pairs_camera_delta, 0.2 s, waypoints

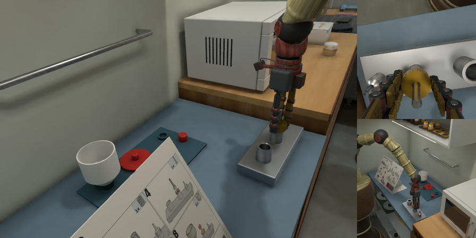R 303 10 734, 8 85 52, -69 43 -59, 47. Base. Camera 524, -8 -85 -53

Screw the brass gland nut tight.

position x=+0 y=+0 z=+0 rotation rx=+2.3 ry=+20.3 rz=+12.5 grip=-3
